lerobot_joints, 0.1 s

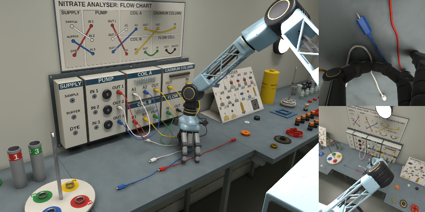R joints 43 61 38 99 -39 39 -137, 704 -133 9, -4 17 -98, -87 48 12, 0, tips 0 -11 159, 30 98 174, 0 7 162, -30 95 176. Torso joints 521. Base. Camera 13 701 652, 67 -65 -37, -68 -73 3
{"j1.pos": 42.8, "j2.pos": 60.9, "j3.pos": 37.9, "j4.pos": 99.1, "j5.pos": -39.5, "j6.pos": 39.4, "j7.pos": -137.1, "grip.pos": 0, "thumb_x.pos": 0.0, "thumb_y.pos": -10.9, "thumb_z.pos": 159.4, "index_x.pos": 30.3, "index_y.pos": 98.1, "index_z.pos": 174.5, "middle_x.pos": 0.0, "middle_y.pos": 6.8, "middle_z.pos": 162.3, "ring_x.pos": -30.3, "ring_y.pos": 95.1, "ring_z.pos": 175.7, "t1.pos": 521.3, "forward.pos": 0.0, "left.pos": 0.0, "turn_left.pos": 0.0}

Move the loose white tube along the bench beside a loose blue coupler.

{"j1.pos": 42.7, "j2.pos": 60.8, "j3.pos": 37.8, "j4.pos": 99.3, "j5.pos": -39.7, "j6.pos": 38.9, "j7.pos": -137.0, "grip.pos": 0, "thumb_x.pos": 0.0, "thumb_y.pos": 3.1, "thumb_z.pos": 147.4, "index_x.pos": 30.3, "index_y.pos": 101.6, "index_z.pos": 173.0, "middle_x.pos": 0.0, "middle_y.pos": -17.7, "middle_z.pos": 141.3, "ring_x.pos": -30.3, "ring_y.pos": 104.1, "ring_z.pos": 171.2, "t1.pos": 521.2, "forward.pos": 0.1, "left.pos": 0.0, "turn_left.pos": 0.0}
